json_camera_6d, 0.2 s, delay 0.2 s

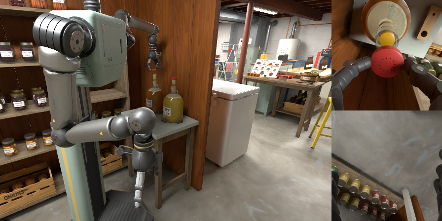R -68 248 599, -1 94 35, 18 -34 92, 126, tips 0 -75 145, 23 74 147, 0 74 147, -23 74 147. L -108 -358 1548, -1 94 33, -64 25 -73, 38, tips 0 29 145, 23 -78 145, 0 -27 146, -23 -77 145. Base. Camera 586, 1 -94 -35
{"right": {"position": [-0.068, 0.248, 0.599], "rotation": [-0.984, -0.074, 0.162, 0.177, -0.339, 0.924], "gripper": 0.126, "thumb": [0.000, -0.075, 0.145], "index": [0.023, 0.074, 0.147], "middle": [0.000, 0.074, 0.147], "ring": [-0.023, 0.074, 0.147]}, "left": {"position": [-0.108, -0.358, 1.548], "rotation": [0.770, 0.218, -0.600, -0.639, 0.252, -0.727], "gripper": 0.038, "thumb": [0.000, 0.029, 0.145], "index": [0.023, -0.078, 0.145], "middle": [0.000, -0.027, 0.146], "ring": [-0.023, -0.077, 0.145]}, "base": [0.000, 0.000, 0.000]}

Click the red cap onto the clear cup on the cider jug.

{"right": {"position": [-0.069, 0.248, 0.599], "rotation": [-0.984, -0.073, 0.162, 0.177, -0.340, 0.924], "gripper": 0.126, "thumb": [0.000, -0.075, 0.145], "index": [0.023, 0.074, 0.147], "middle": [0.000, 0.074, 0.147], "ring": [-0.023, 0.074, 0.147]}, "left": {"position": [-0.105, -0.357, 1.547], "rotation": [0.770, 0.216, -0.601, -0.638, 0.256, -0.726], "gripper": 0.024, "thumb": [0.000, 0.014, 0.141], "index": [0.023, -0.079, 0.144], "middle": [0.000, -0.005, 0.139], "ring": [-0.023, -0.078, 0.145]}, "base": [0.000, 0.000, 0.000]}
